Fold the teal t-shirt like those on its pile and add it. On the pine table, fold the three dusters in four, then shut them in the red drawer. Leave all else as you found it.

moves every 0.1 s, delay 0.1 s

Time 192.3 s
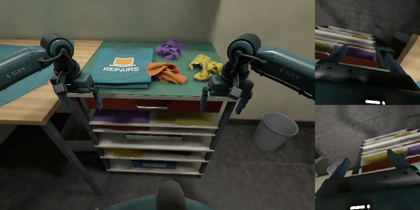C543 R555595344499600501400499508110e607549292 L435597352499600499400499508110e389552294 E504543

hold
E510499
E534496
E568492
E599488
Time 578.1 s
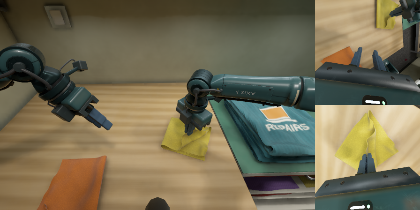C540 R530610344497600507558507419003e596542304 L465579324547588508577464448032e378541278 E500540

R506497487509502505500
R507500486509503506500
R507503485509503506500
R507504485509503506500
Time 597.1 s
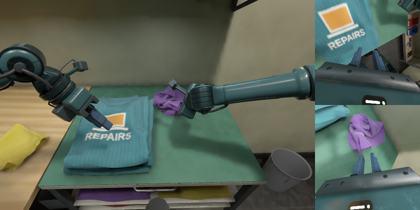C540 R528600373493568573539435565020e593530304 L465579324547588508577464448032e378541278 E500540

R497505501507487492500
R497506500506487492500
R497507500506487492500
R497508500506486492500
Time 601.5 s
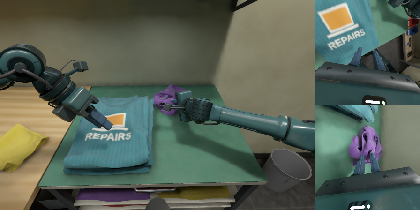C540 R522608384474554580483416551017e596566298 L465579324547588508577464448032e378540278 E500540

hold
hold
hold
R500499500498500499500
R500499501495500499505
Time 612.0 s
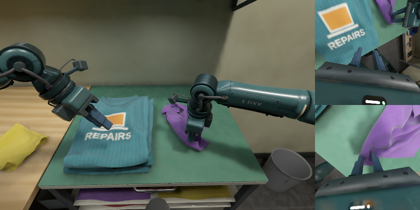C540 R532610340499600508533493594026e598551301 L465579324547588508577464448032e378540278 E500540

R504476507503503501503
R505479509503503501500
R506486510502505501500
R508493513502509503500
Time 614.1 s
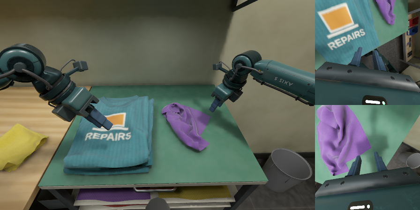C540 R560602370486597520578498563039e607549296 L465579324547588508577464448032e378540278 E500540

R498513507496514499500
R498514508495515499500
R498514507495515499500
R499514506495515499500
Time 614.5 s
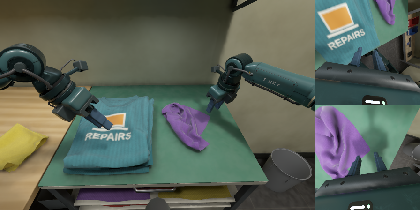C540 R560608372490598516588501547039e602551299 L465579324547588508577464448032e378540278 E500540

R499513505495515499500
R499512503494516499500
R499512501495514500500
R500511500497509500500
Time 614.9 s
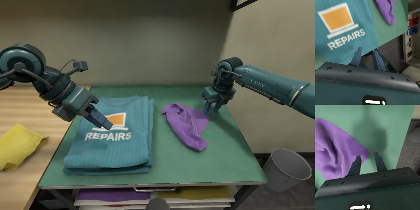C540 R559614374494599509597503524039e595553303 L465579324547588508577464448032e378540278 E500540

R500511500499504500500
R500510500
R501509500
R500507500
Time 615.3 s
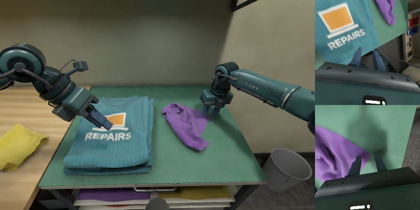C540 R559619374495600506599504516039e592555304 L465579324547588508577464448032e378540278 E500540

R500504500
R500503500
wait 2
R499503500500500500495
R498503500500500500491
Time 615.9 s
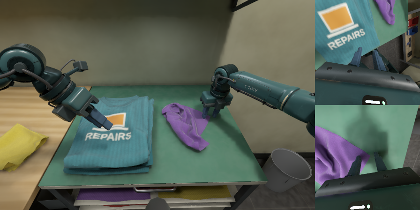C540 R559620375495600507599504516039e592556304 L465579324547588508577464448032e378540278 E500540

hold
R500503500500500500496
hold
R500503500500500499495
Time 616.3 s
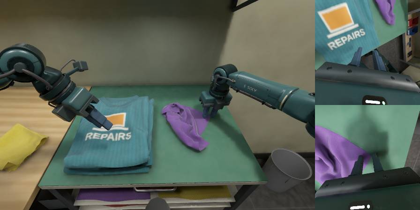C540 R558620375494600506599505516026e592556304 L465579324547588508577464448032e378540278 E500540

hold
R500503500500500499495
hold
R500503500500500500495
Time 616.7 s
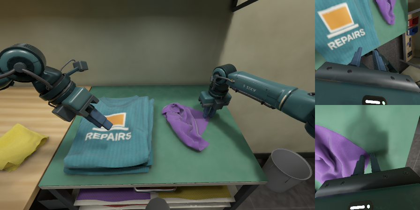C540 R558620374495600506599504516017e592556304 L465579324547588508577464448032e378540278 E500540

hold
R500503500500500499497
hold
R500503500500500499497
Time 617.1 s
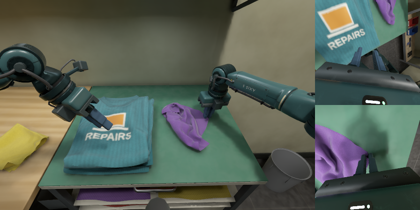C540 R557620374495600506599504515009e591556304 L465579324547588508577464448032e378540278 E500540

hold
R500503499
R499503499
hold
R499503499
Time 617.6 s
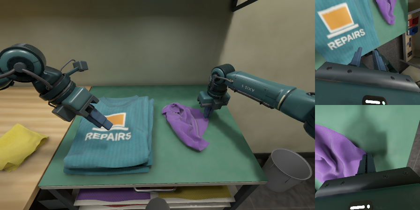C540 R557620374495600507599504515003e591556304 L465579324547588508577464448032e378540278 E500540

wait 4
R499501498
R499498497
R499492495
R499485494
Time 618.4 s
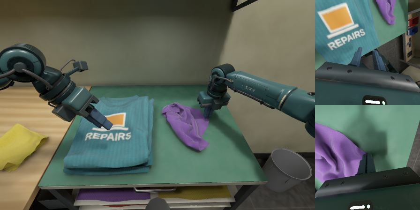C540 R556619373496600506599503515002e591555304 L465579324547588508577464448032e378540278 E500540

R499483492
R499484490
R499483489
R498483487
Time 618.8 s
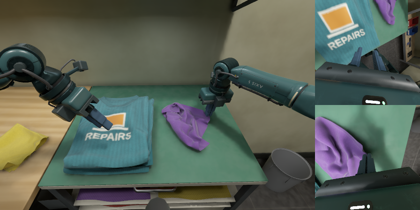C540 R556612370495600507599503515002e596552302 L465579324547588508577464448032e378540278 E500540

R497483486501498501500
R497483485502496501500
R496483481502496501500
R493482478503495501500
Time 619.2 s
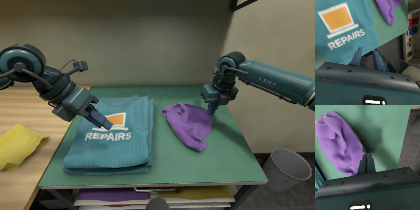C540 R554604363494599509598504519002e601550299 L465579324547588508577464448032e378540278 E500540

R492482476504495501500
R491482474503495501500
R491481473503495501500
R491481474503495501500
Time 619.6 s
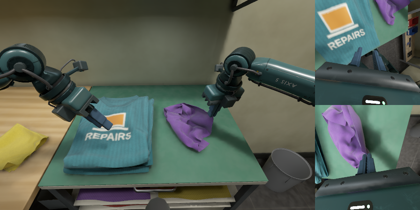C540 R550596352492599514596504527002e608547294 L465579324547588508577464448032e378540278 E500540

R492481474503494502500
R493481475502495502500e511491490
R493480475501495502500e510489491
R493480476500495502500
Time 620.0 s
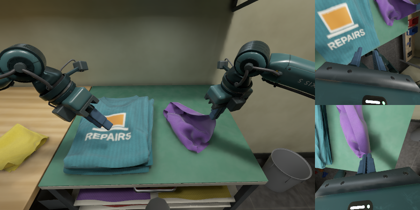C540 R547587340488598518594505535002e614544290 L465579324547588508577464448032e378540278 E500540

R494480476500495502500
R494480476500495502500
R494480476500495502500
R493480477500495503500
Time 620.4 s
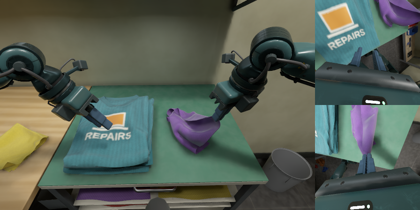C540 R544577330484597518591507542002e617540286 L465579324547588508577464448032e378540278 E500540

R494480477500495503500
R495480477501495502500
R496485483501496501500
R498491490
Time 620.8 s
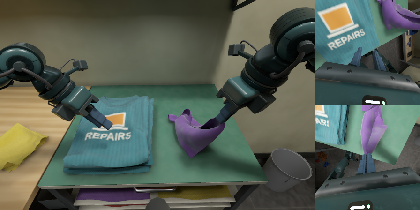C540 R542568320479596519587509549002e619537284 L465579324547588508577464448032e378540278 E500540

R499496496499499501500
R500499499
hold
hold
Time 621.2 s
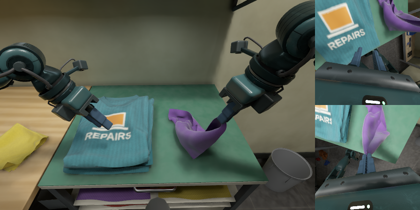C540 R541567318478596518586510550002e619536283 L465579324547588508577464448032e378540278 E500540

hold
hold
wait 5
R500499500e500497500 L500499500e500500501
R500495500e500493500 L500495500e500496501
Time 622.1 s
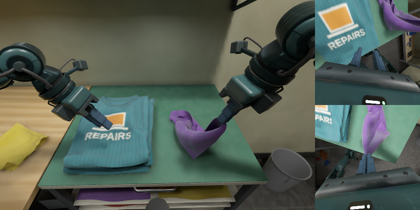C540 R541567318478596518586510550002e619536283 L465579324547588508577464448032e378540278 E500540

R500488500e500487500 L500488500e500488500
R500481500e500481501 L500481500e500481500
R500476500e499476501 L500476500e500475500
R500472500e499474501 L500473500e500474500
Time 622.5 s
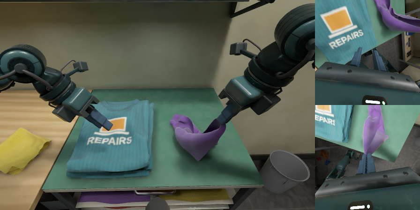C540 R541568318478596518586510550002e619538283 L465579324547588508577464448032e378543278 E500540

R500472500e499474501 L500472500e500475500
R500474500e499476501 L500474500e500477500
R500478500e500478501 L500477500e500478500
R500479500e500478500 L500479500e500478500
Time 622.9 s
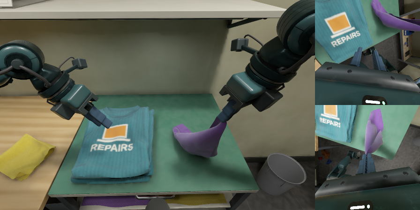C540 R541566318478596518586510550002e619537283 L465577324547588508577464448032e378542278 E500540

R500479500e500478500 L500479500e500478500
R500481500e500479500 L500482500e500479500
R500487500e501482499 L500487500e499483500
R500494500 L500494500e500492500
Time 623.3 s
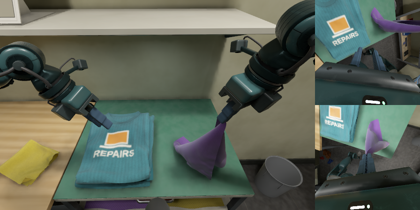C540 R541567318478596518586510550002e619537283 L465579324547588508577464448032e378542278 E500540

Le500498500
R500499500
hold
hold
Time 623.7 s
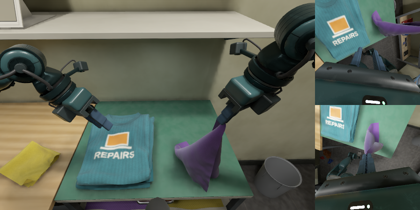C540 R541568318478596518586510550002e619536283 L465579324547588508577464448032e378541278 E500540

hold
hold
hold
hold
